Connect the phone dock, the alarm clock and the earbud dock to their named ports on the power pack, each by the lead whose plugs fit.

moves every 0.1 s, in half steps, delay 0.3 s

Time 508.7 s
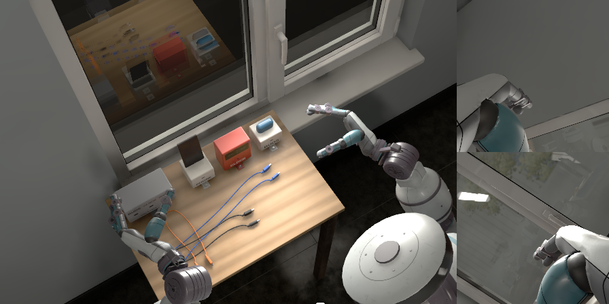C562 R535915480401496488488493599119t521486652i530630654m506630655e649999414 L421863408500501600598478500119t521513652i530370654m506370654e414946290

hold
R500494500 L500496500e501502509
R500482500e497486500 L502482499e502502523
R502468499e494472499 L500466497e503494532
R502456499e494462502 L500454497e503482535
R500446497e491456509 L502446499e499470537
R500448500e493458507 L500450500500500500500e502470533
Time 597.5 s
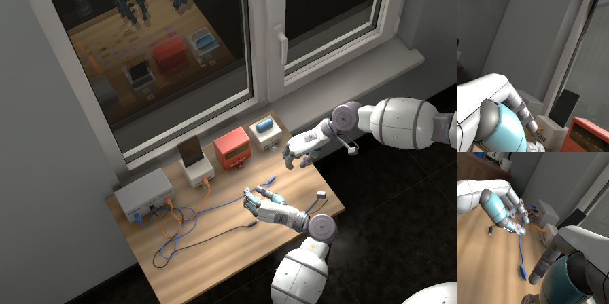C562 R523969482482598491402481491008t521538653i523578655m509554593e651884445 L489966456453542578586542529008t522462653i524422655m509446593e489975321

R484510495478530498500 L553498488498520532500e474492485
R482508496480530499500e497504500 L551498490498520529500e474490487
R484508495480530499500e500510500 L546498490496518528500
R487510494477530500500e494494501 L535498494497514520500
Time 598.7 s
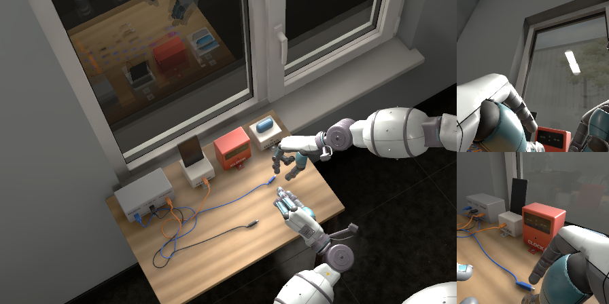C562 R511973478465585461421496562008t521538653i523578655m509554593e645879446 L511964451462527588565576505008t522462653i524422655m509446593e478972315

hold
hold
hold
hold
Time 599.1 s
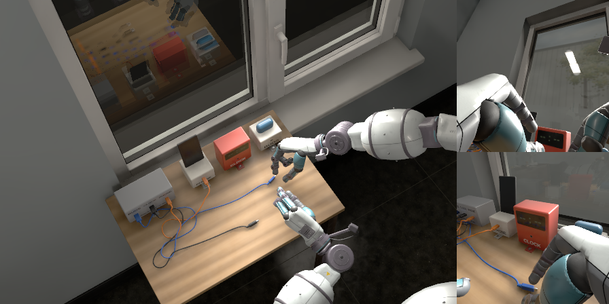C562 R510974477462583459427500569008t521538653i523578655m509554593e643877446 L511964451462527588565575505008t522462653i524422655m509446593e478972315

R493504502
R486510502
R476518504499498502500
R471522508
R475526509
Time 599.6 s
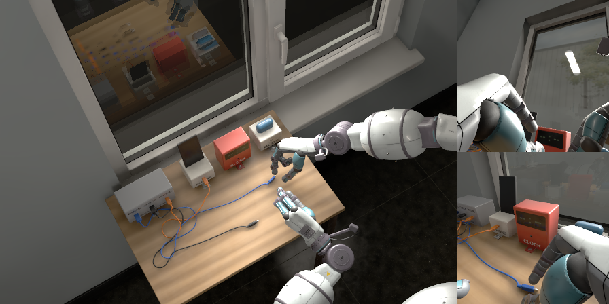C562 R509975478462583459427500569008t521538653i523578655m509554593e643877446 L511964451462527588565575505008t522462653i524422655m509446593e479972315

R481524505
R490522503
R497518500
R500512500
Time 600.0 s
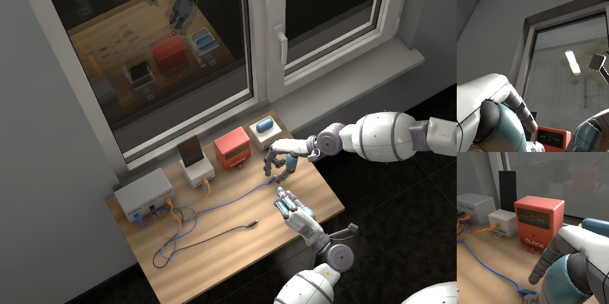C562 R504980479462583458427500568008t521538653i523578655m509554593e638883446 L511964451462527588565575505008t522462653i524422655m509446593e479972315

R500510500
hold
R498510499
Rt498500500
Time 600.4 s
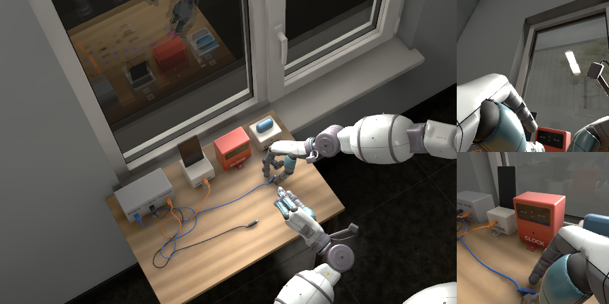C562 R503982479462583459427500568008t522538653i523578655m509554593e636887446 L512964451462527588565575505008t522462653i524422655m509446593e479972315

hold
Rt498501500i500497500 L498502503
R500508497t499505500i501494500 L497506508500504500500
R502506497i501494500 L493512515500508497500
R502504497i501494500 L491522524500514497500
R501502498t499505500i501494500 L489526530500516497500
R501502498t499505500i501494500 L490524525500514497500
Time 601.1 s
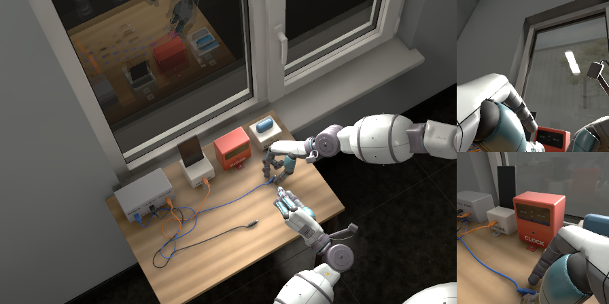C562 R503982479462583459427500568006t523538653i524576655m509554593e636887446 L511964452462527589565575505008t522462653i524422655m509446593e478972315

Rt498505500i500494500 L494516518500510497500
Rt498502499i500497499 L498508509500506497500
R500502500t499505498i501494498m500500499
R500498500t500509497i502491497m500499496
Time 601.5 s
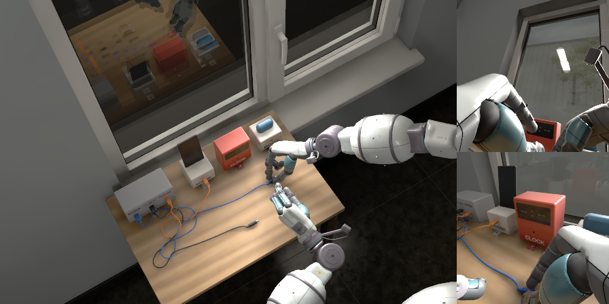C562 R504982479462583459427500568000t523543654i525569656m509554593e637886446 L510969457472528592567574498008t522462653i524422655m509446593e476970315

R500494500t500512496i501493497
R499486502t500511497i500496498m500500496e493482502
R498478503t502508498i500500499m500500496e493478502
R497476500497496495500t502507498m500500496e492480501
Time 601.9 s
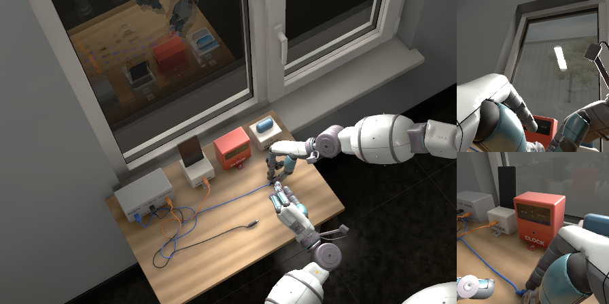C562 R504982479462583459427500568000t522542654i525564655m509554592e637886446 L510970459475528593568573496008t522462653i524422655m509446593e475970315

R497478500496492489500m500500496
R499480502494488482500t502509498m500501497
R502484501490484474500t503508498i500500499
R503484500488482473500t503509498e452488500
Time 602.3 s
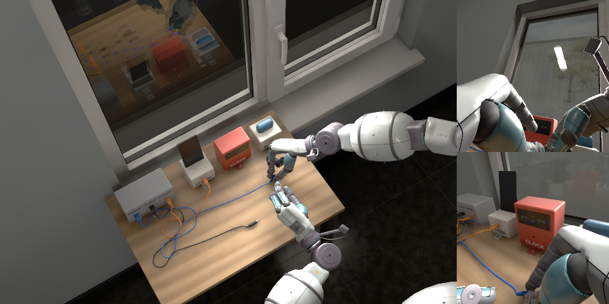C562 R504978479463583458426502567000t521541654i525564655m509554586e636882446 L510970459475528593568573496008t522462653i524422655m509446593e475970315

R501484498490482471500t503510497e450500499
R503488500488482470500t502509498m500500499e443498495
R503488500488482470500t503510497
R501488498488480470500t503511497i500499499m500500498
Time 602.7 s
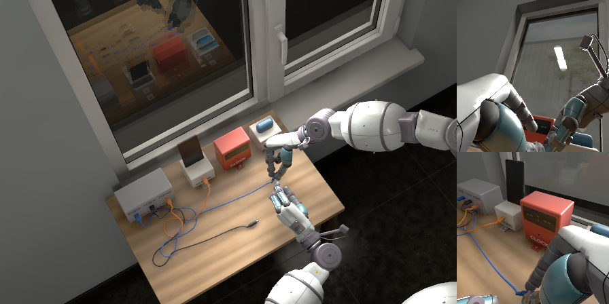C562 R504974479482584449421518558000t522541654i525564655m509555583e628878446 L510970459475528593568573496008t522462653i524422655m509446593e475970315

R500488497488480470500t503512497i500498499m500501498
R501490498490482471500t503513496i500497498m500501497
R501490498490484474500i500496498
R501492498491486480500i501496498
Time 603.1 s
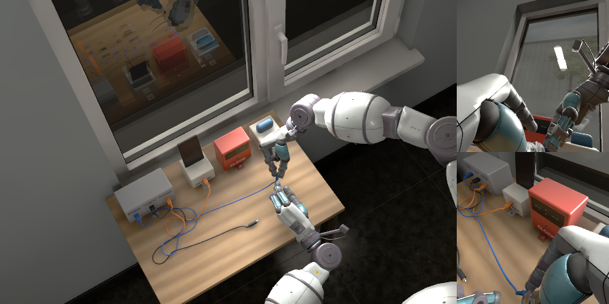C562 R506971478507580440420540545000t522542654i525564655m509555582e614878445 L510970459475528593568573496008t522462653i524422655m509446593e475970315

R500494497496490486500t503512497i501496498m500500499
R500498500498496493500t503511497i500497498
R500500500t502508498i500500499
Rt502507498m500499502
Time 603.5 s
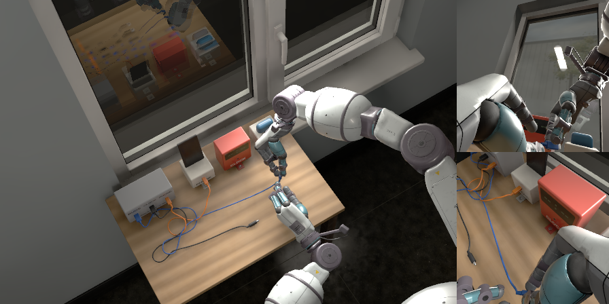C562 R507969477528572436425557532000t522542653i525564655m509556579e599880442 L510970459475528592568573496008t522462653i524422655m509446593e475970315

Rm500499503
Rt502508498m500499504 L499500502
L500500503502498504500
L502502507503494510500
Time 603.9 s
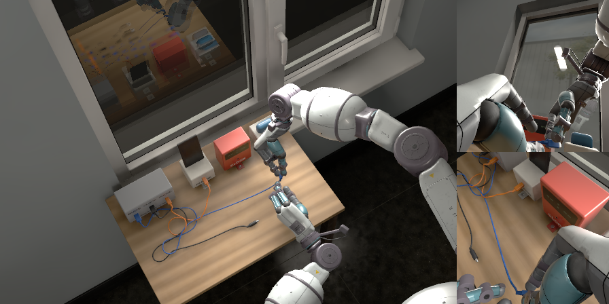C562 R508968477531570436426560530000t522541654i525564655m509556579e596881441 L510970459475528593568573496008t522462653i524422655m509446593e475970315

L506504512504490514500e517500526
L506506518505488517500
L501506521504490514500
L495506522502492507500
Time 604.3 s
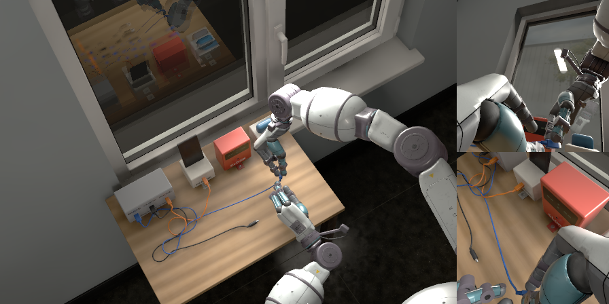C562 R507968477531570436426560530000t522541654i525564655m509555583e596881441 L509970459472526592566576498008t522462653i524422655m509446593e476970316

L495504516500496503500
L497504510
L498502506
hold
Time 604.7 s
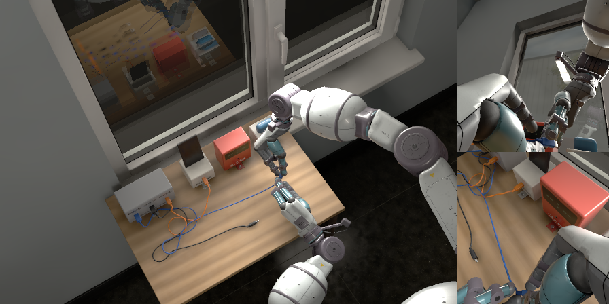C562 R508969477531570436426560530000t522541654i525564655m509555583e596881441 L509971464463520591558581505008t522462653i524422655m509446593e481970322

hold
hold
Lt500497500i500504500
L498500499t500495500i501505500
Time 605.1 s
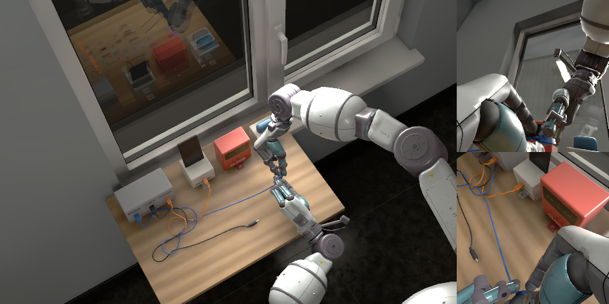C562 R508969477531570436426560530000t522541654i525564655m509555583e596881441 L509972465462521590558582505008t522462653i524422655m509446593e482970323

Li501506500
Lt500495500i501506500
Lt500496500i501505500
Lt500501500i501506500
Lt500499500i500505500
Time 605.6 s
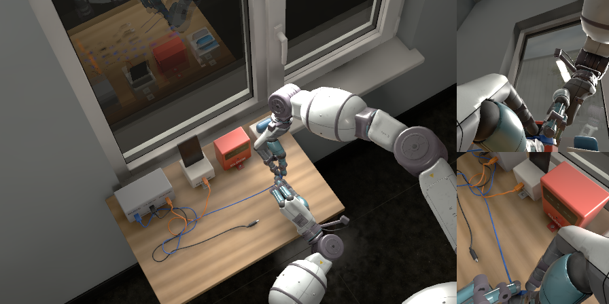C562 R508969477531570436426560530000t522541654i525564655m509555583e596881441 L509972465462521590558582505001t522458653i524427655m509446593e481970323

Lt500495498i500505498m500500499
Lt501492498i501506497m500501496
Lt501490498i501507497
Rt501506499m500500501 Lm500500496
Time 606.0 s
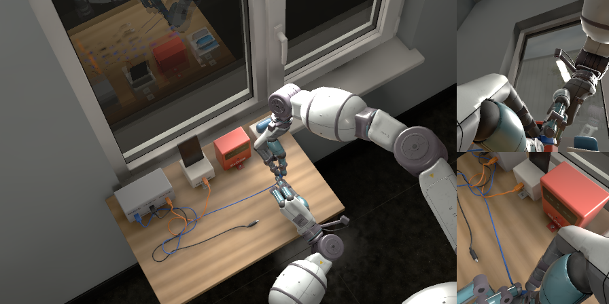C562 R508969477531570436426560530000t522541654i525564655m509555583e596881441 L509972465462521590558582505000t521457654i525433656m509446593e481970323

R500498500t501502499 Lt501491498i501508498m500500496
Rt500499500i500501500m500500499 L500498500m500500496
R500496500m500500499 L500494500m500500496
R500492500i499503501 L500492500t501491497i502509497m500500496
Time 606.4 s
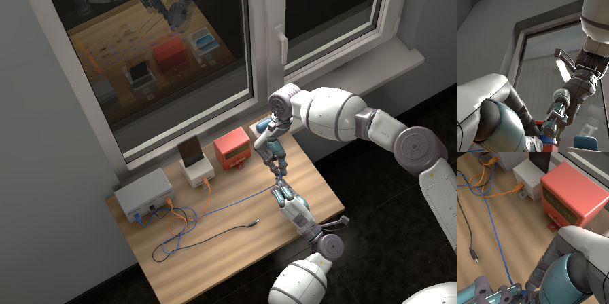C562 R508968477531570436426560530000t522541654i525564655m509555583e596881441 L509972465463521590558582505000t521454653i525433655m509446588e481970323

R500490500t500500499 L500492500m500500496
R500490503t500499499i499506501 L500492500
R495482509t500495500i499509501m500500503 L500492500i501509497m500499497
R491474518t500493500i498517501m500500506 L500492500t501492498i501508498
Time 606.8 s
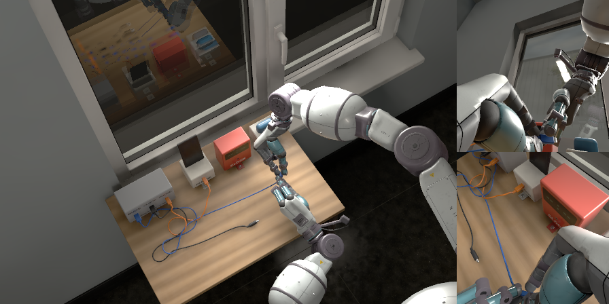C562 R507967477531570436426560530000t522538654i525564655m509555583e596880441 L509971465462521590558582505000t521454653i525433655m509446583e481970323

R485466529t500491500i498520501m500500507 L500496503501498498500
R484464536i498516500m500500506 L501498506502496494500
R497470539500500500500t500497500i500505498m500500504 L504502511504492485500e525506517
R518480542500504503500t500501500 L505504517506488477500
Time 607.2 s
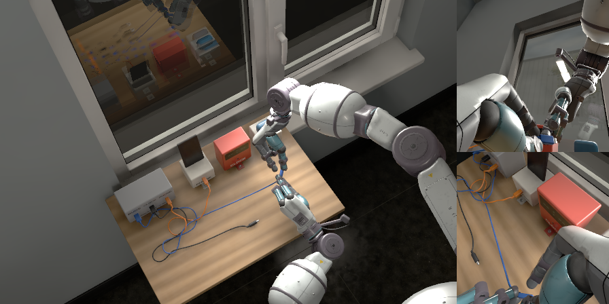C562 R506963480531570436426560530010t522533653i524574657m509554587e595879441 L509969465462521590558581506000t521454653i525433656m509445580e481969323

R548496546501508506500i500498499m499500502 L505504522507486472500t501490498i501509497m500499499
R574510546499510507500t500503500 L507504523506484469500t501489497i501510496
R586518545499512507500e585498524 L507506523506482467500t501487496i501512495
R589520545499512507500t500503500e584496520 L509506525508482468500t502486495i502514495
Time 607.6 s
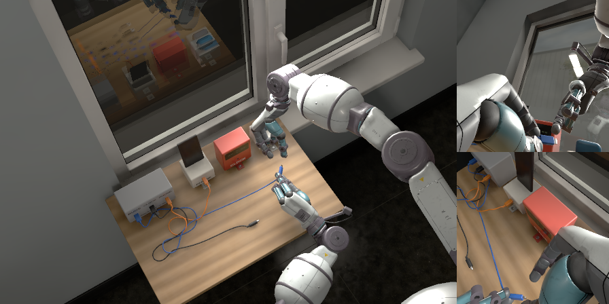C562 R507957489528571435426559532018t522530653i523583655m509554592e588881438 L509970468459523588567573512000t521454653i525433656m509445579e486971327

R589520545501512508500e585502519 L504506524508482468500t502484495i503516495
R589522545501514508500e584510516 L504506524506482467500t502483494i503518494
R589520545498514509500e574514510 L504506524506484467500
R591520546498512509500e566516507 L507506523508484468500e543484542
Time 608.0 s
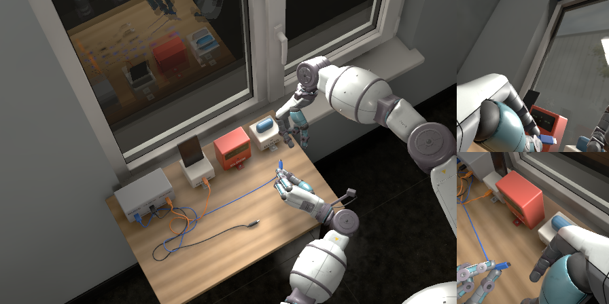C562 R526961498519572433425555538015t522533653i523583655m508554593e605881443 L510971473455528585580554525000t521453653i525433655m509444579e500973333

R589522545501512508500e563518504 L504506524506482469500e525470553
R588522547501512508500e559520503 L503502525505482468500e514460557
R588522547499514507500e551524500 L504504524506482467500e508456555
R589522545499514507500 L504504524506484467500e507456552
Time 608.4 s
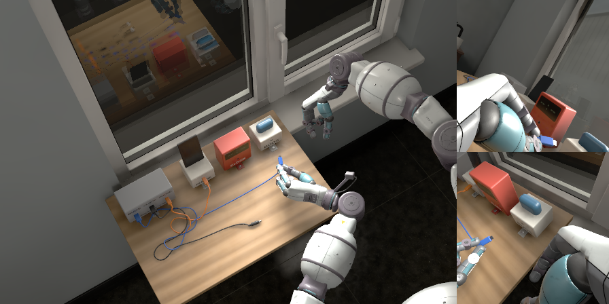C562 R547966509506573432426549546014t522534653i523583655m508554593e625885446 L511973478452536580587529540000t520453653i525433656m509444578e513970344

R589522545501512508500 L504504524506484467500e507456549
R588520544501512508500 L504504524506484467500e508454547
R586522543499512507500e515544494 L504504524506484467500e507454546
R580520540499510507500e501552493 L503504525506484467500e504454544
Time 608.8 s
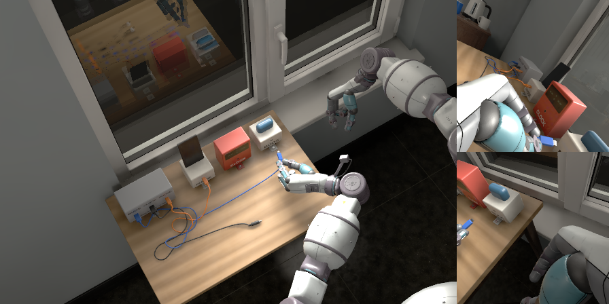C562 R564970518496573432428545553014t522534653i523583655m508554593e633889446 L511974483452542577586508550000t520453653i525433656m509444578e514963353

R562520531501508506500 L501504524505484468500e507458539
R538512520499506504500 L500502526505486471500e520470529
R517504508 L496504525503490477500e531484519
R504502501 L491508524501494486500e532492515
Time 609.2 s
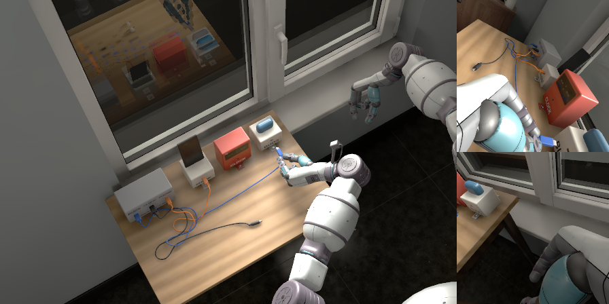C562 R583975528485573433430540559014t522534653i523583655m508554593e636899444 L512976489454551573577482562000t520453653i525433656m509444578e516952364

L489506520
L494502513
L495500506500500500500t503485496i503515495
Lt502490497i502510496
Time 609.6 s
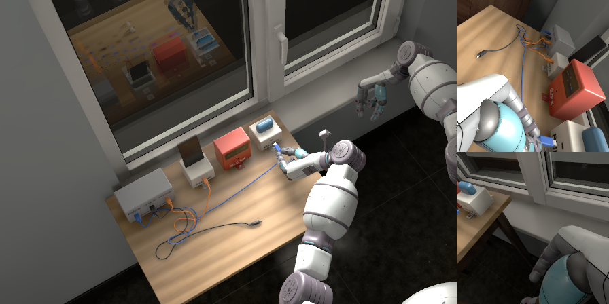C562 R585975529484572433431540560014t522534653i523583655m508554593e632901444 L511977493456555571570472565000t520453653i525433656m509444578e521949367

Lt502492498i501509497
hold
hold
hold
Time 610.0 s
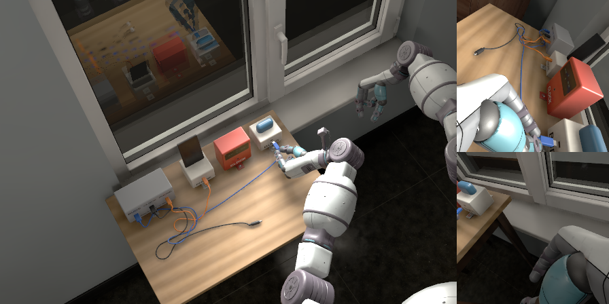C562 R585975529484572433431540560014t522534653i523583655m508554593e632901444 L510977495456555571570472565000t520453653i525433656m509444578e522948368

hold
L502498501
hold
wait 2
L499500502498500499500
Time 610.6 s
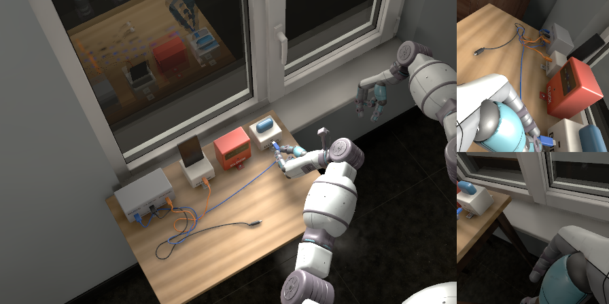C562 R585975529484572433431540560014t522534653i523583655m508554593e632901444 L510977495456555571570472565000t520453654i525433656m509444578e522948368

L498498503495500496500e494486508
L496496505494500495500e490480513
L494496508491500495500t502490497i502510497e492476514
L494502508t502491497e494480511
L495498509e493482509
